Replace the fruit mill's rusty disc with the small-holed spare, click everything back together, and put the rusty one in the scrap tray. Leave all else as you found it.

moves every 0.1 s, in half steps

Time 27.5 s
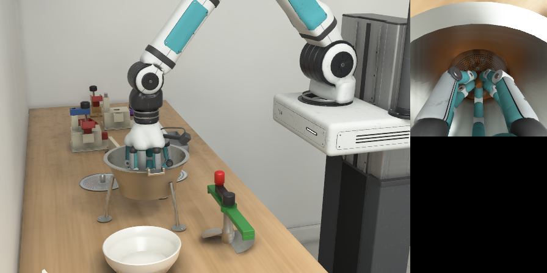C518 R467627547500600500404500472018t500481647i515495647m509512647r490513647l486495647e532491574

Rt500505500i499501499m499499499r503495499l501501499
Rt500506500i499500499r502497500
R502498504t500505500r501500500
R502488504t500504497i492503496m495493496r505494496l509503496
R501478503t500511492i481506488m488483488r511484487l520506488
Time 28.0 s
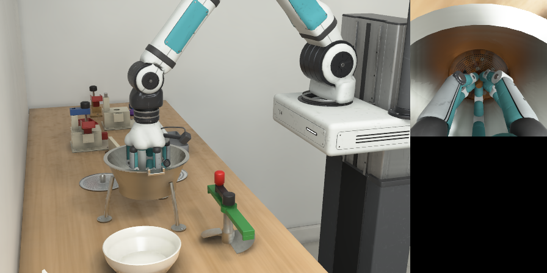C518 R467626547500600500404500472013t500486647i514495647m509512647r492512648l487496647e533490574

R501466503t500518487i472509480m482476480r517476479l528508481
R502460501t500520486i471510478m482475478r518475477l529509478
R502450501t500514492i478508486m486482486r513482486l522507486
R501444503t500513492i479508487m487483487l521507487
R501452503
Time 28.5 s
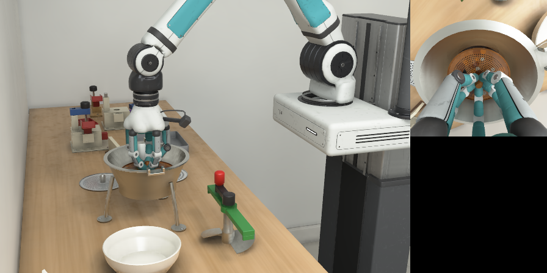C518 R467615547500600500404500472010t500487646i513496647m508510646r493510646l488496647e539486576

R501466503i479508486
R502482501
hold
hold
hold
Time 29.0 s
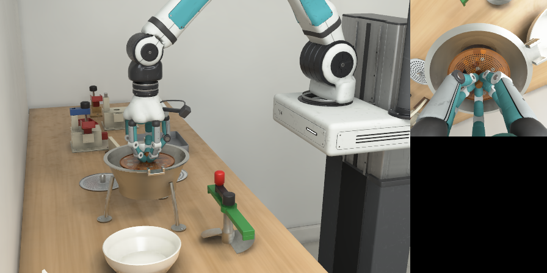C518 R467611546500600500404500472010t500487646i513496647m508510646r493510646l488496647e541485577

R499480504
R493462507
R472442513
R450434518
R429438525
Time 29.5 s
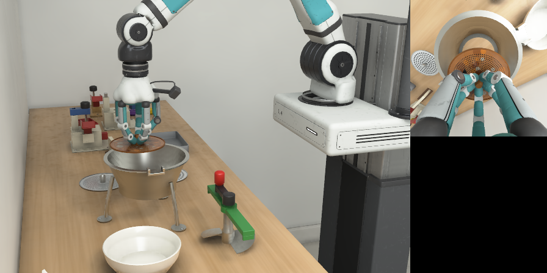C518 R459598549500600500404500472010t500487646i513496647m508510646r493510646l488496647e542483579

R415452531
R406472534t500514491i478509484m486481485r513481484l522507484
R403488534t500516490i475509482m485479483r515479482l525508482
R403510534t500518488i473510479m483477480r516477479l527508479
R406526534t500519487i471510478m482476479r517476478l528509478
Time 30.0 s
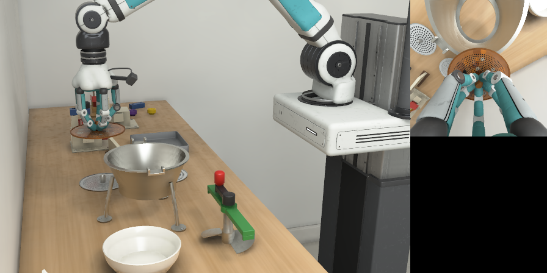C518 R434595557501600500404501471010t500487646i513496647m508510646r493510646l488496646e527493580

R413546531t500517489i474510481m484478482r515478481l526508481
R422562528t500519487i472510478m483476479r517476478l528509479
R435578522
R449586519
R461594515
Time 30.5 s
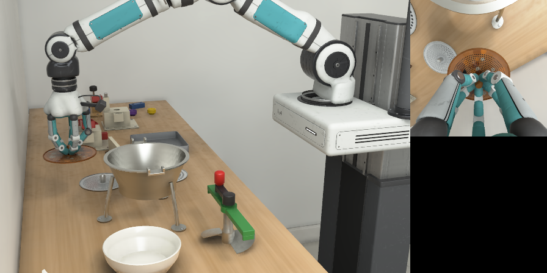C518 R415615563501600500404501471010t500487646i513496646m508510646r493510646l488496646e510512580

R471598512
R480602508
R487600506
R493588503
R499570502
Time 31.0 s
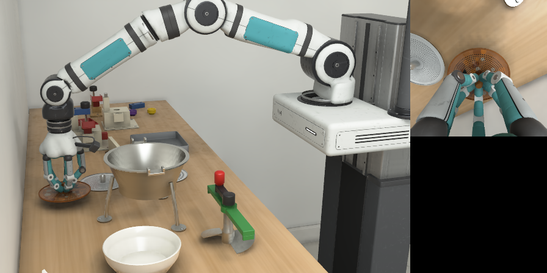C518 R411640565500600500404500472010t500487646i513496646m508510646r493510646l488496646e500529580

R502548501
R503530502t500513492i478508485m487482486r513482485l521506486
R502512501i479508486m487483487r512482486l520506487
R502502501
Rt500515490i476509483m486480484r514480483l523507484
Rt500517489i474510480m484478482r516478481l526508481
Rt500514492i479508485m487482486r513482486l521507486
Rt500505498i492503496m495494496r504494496l507502496
R502500501t500499500i501500500m500501500r500501500l499500500
Rr500501500
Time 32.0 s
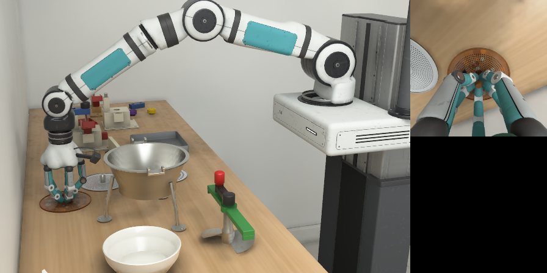C518 R411646565500600500404500472013t500485647i514495647m508511647r492511647l487495647e499534580

Rt500499500i501500500m500501500r500501500
Rm501501500r500501500l499500500
R503496502t500498500i503499500m502502500r498502500l497499500
R503480502t500493499i508498499m505507499r495506499l491497499
R503460502t500489499i512496499m506509499r494508499l489496499
R506436509t500488500i512496500m507510500r493510500l488496500
R513428520t500488501i511496501m507510501r493510501l489496501
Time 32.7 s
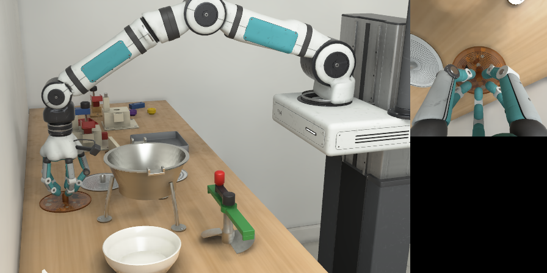C518 R411639565500600500404500472033t500474646i524492646m514520646r486519646l477492646e501528580

R528436549t500491501i508497501m506508501r494509501l491497501
R544454575t500495500
R554474593
R557490595i501500500
R556508594
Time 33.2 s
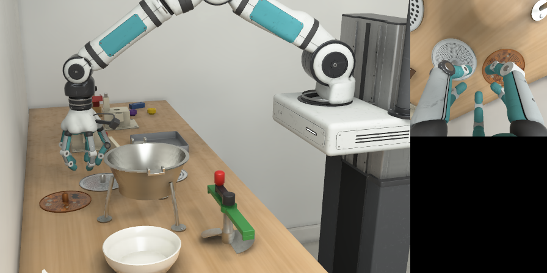C518 R422629584499600500404499472052t500466646i532489647m520528647r480527647l468489647e509512590

R550518583
R535524559
R520526535
R509516515
hold
